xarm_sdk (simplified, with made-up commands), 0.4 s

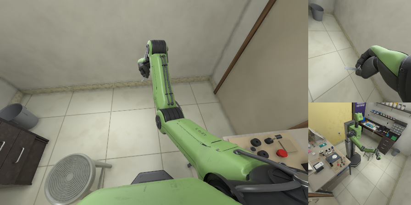R 654 -18 119, -4 -9 -100, 86 50 -8, 4, tips 15 38 124, 24 57 125, 6 56 124, -10 43 55. Base. Camera 123 -8 603, 57 -6 -82, -11 -99 0
arm.set_servo_cartesian([653.8, -17.9, 119.3, -175.6, 3.2, 120.5])
arm.set_gripper_position(33)
arm.move_thumb(14.5, 37.8, 123.9)
arm.move_index(23.6, 56.8, 124.7)
arm.move_middle(6.0, 56.2, 124.2)
arm.move_ring(-10.0, 43.4, 55.4)
base.move(0.0, 0.0, 0.0)

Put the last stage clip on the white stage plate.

arm.set_servo_cartesian([652.8, -18.0, 120.0, -175.7, 3.1, 120.6])
arm.set_gripper_position(0)
arm.move_thumb(15.3, 46.4, 121.0)
arm.move_index(22.5, 51.8, 122.9)
arm.move_middle(5.9, 52.4, 122.3)
arm.move_ring(-9.9, 43.4, 55.4)
base.move(-129.3, 0.0, -0.1)
